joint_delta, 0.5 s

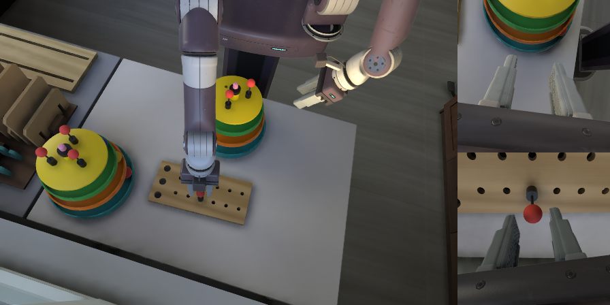R joints -12 58 7 73 -1 32 5, 587 -83 102, 16 3 -99, -13 99 0, 38. L joints 15 4 28 120 40 50 34, 317 147 245, -8 -53 -84, -99 14 0, 40. Torso joints 720. Base. Camera 837 -24 887, -44 0 -90, -16 98 8

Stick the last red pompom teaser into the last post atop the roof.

R501527507484500481499500 B500500500
